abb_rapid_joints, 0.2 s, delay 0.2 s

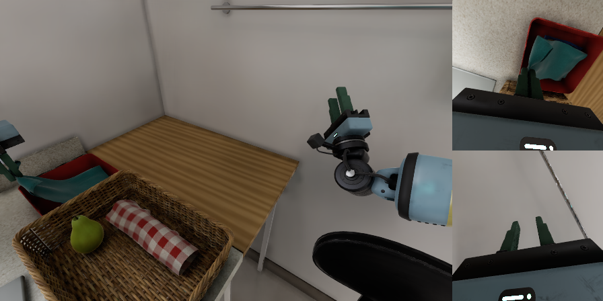R joints 115 35 -113 91 -45 -69 43, 698 -175 1213, 84 13 53, -52 -7 85, 33. L joints 138 80 -111 82 95 -95 68, 441 591 1064, 4 -2 -100, 91 -41 4, 3. Torso joints 460. Base. Head 10 35. Camera 167 15 1394, 81 14 -57, 17 -99 0
T_ROB_R: MoveAbsJ [114.6,35.0,-113.1,91.4,-45.0,-68.7,42.8], vmax, fine, tool0;
T_ROB_R: g_MoveTo 32.8;
T_ROB_L: MoveAbsJ [137.8,79.5,-110.6,82.0,94.7,-95.3,67.8], vmax, fine, tool0;
T_ROB_L: g_MoveTo 3.3;
Set_torso [459.6];
Set_base [0.0,0.0,0.0];
Set_head [9.9,35.0];

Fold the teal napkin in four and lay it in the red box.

T_ROB_L: MoveAbsJ [135.6,76.2,-111.0,79.5,95.5,-94.0,68.3], vmax, fine, tool0;
T_ROB_L: g_MoveTo 0.9;
Set_head [9.8,34.8];
